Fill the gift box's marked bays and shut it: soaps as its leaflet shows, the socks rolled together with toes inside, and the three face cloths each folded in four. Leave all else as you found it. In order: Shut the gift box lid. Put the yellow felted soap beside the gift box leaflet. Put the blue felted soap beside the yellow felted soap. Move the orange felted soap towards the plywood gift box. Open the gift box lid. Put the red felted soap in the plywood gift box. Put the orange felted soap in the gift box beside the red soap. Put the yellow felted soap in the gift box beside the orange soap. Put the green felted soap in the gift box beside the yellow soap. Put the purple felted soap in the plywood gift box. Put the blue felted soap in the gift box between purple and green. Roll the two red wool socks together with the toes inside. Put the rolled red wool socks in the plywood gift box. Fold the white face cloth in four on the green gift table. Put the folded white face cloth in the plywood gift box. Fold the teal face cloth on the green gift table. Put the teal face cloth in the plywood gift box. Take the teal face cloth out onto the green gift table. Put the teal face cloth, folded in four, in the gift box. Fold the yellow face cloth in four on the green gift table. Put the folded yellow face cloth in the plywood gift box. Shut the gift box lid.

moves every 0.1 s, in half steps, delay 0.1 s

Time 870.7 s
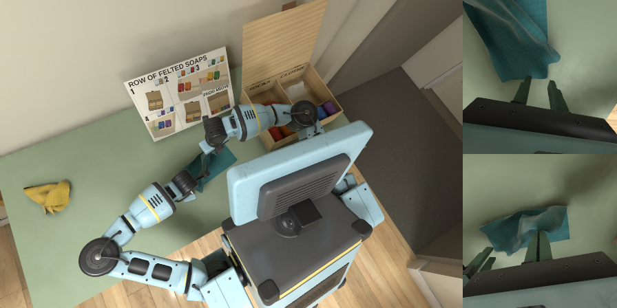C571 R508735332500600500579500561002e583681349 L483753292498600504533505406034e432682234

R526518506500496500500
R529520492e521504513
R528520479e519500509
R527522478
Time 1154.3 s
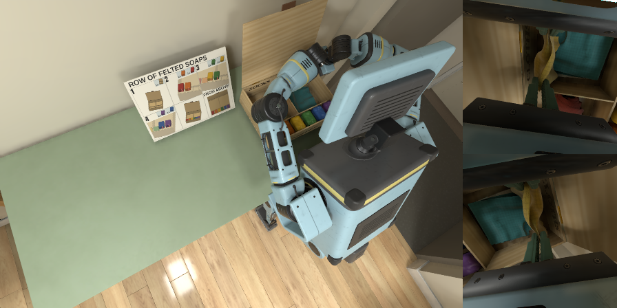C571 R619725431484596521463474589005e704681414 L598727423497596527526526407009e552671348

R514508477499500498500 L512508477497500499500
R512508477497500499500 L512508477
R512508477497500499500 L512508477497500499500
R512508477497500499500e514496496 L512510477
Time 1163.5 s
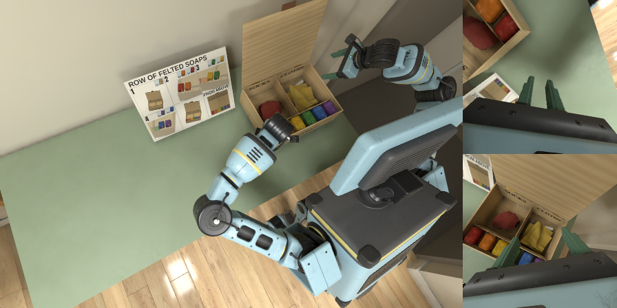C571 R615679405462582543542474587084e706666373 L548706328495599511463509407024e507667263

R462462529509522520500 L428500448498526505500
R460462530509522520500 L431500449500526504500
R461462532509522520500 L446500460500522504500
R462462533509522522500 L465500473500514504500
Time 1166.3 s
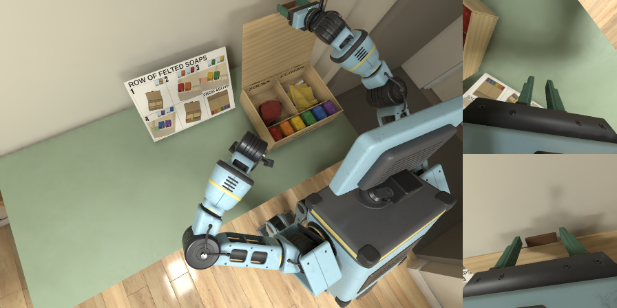C571 R570654449456534583588500547076e656664367 L529706315493599512441506419024e499674242

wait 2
R500500500500502500497
hold
R500500500500500500497
hold
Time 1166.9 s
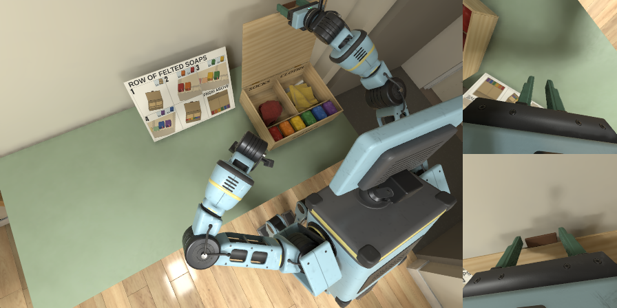C571 R570654449456534583589500547073e655665366 L529706315493599512441506419024e499674242

R500500500500500500497
R500500500
R500500500500500500497
hold
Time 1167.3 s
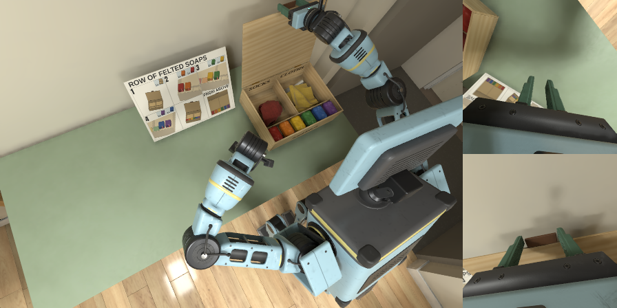C571 R570654449456534583588500547067e655665366 L529706315493599512441506419024e499674242

R500500500500500500497
hold
R500500500500500500497
hold
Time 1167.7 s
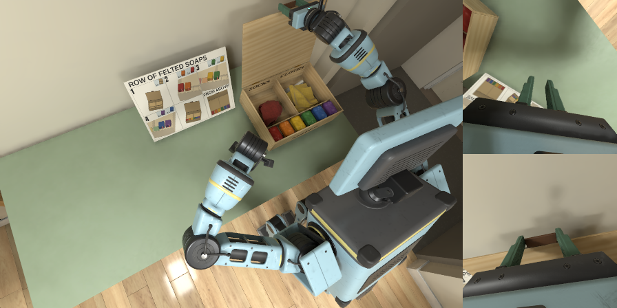C571 R570654449456534583589500547061e655665366 L529706315493599512441506419024e499674242

R499500498500500500497
hold
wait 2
R502498490497500499500
R507496482
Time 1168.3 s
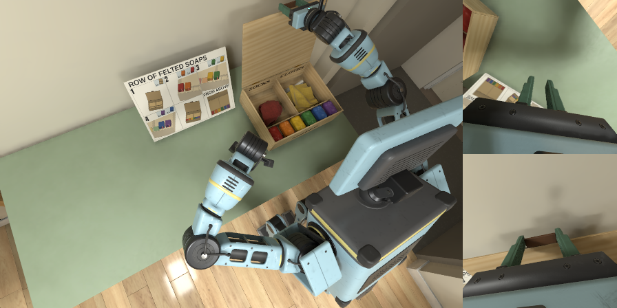C571 R570654449456534583589500546060e655665366 L529706315493599512441506419024e499674242

R513494473497498497500
R517494467495498498500e536482509
R519494462494498496500
R521494457494498496500
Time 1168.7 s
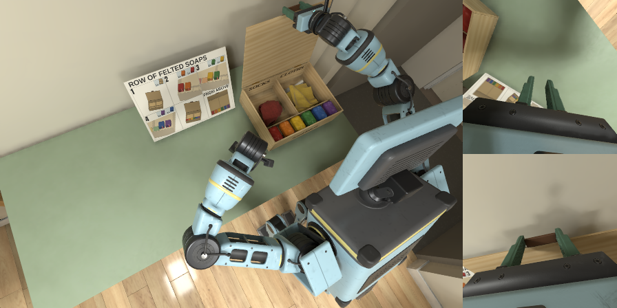C571 R573653443457537582589501546060e661662368 L529706315493599512441506419024e499674242

R522496454493498494500
R523496451493498494500
R525498451493498494500
R525500451493498494500
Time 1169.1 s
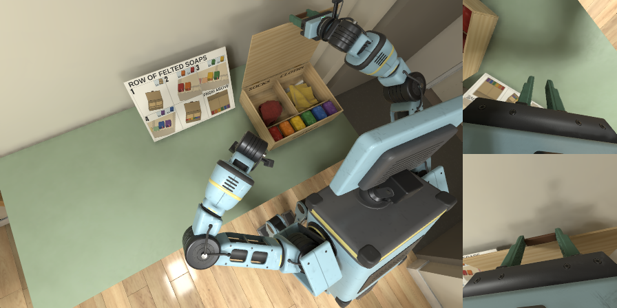C571 R578652434458542581589501546060e669659369 L529706315493599512441506419024e499674242

R525502451493498494500
R523504451493498494500e534486499
R523506451493498494500
R525508451493498494500
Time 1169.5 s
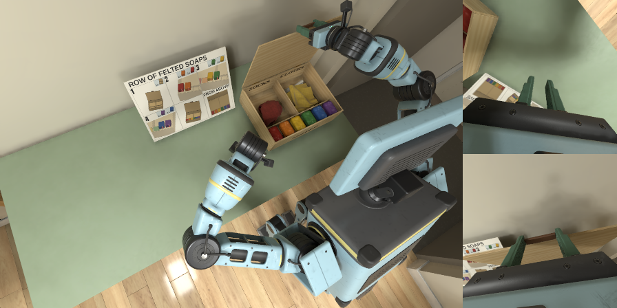C571 R585652422460548578589501546060e676657370 L529706315493599512441506419024e499674242

R525510451494498496500
R523512451494498496500
R523514451493498494500
R523516451493498494500
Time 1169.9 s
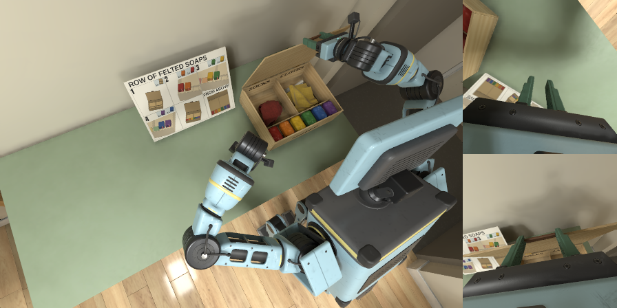C571 R590655412460552576589501546060e682656370 L529706315493599512441506419024e499674242

R522518454493498494500e521492498
R522518454493498494500
R522522454493498494500
R520522455493498494500
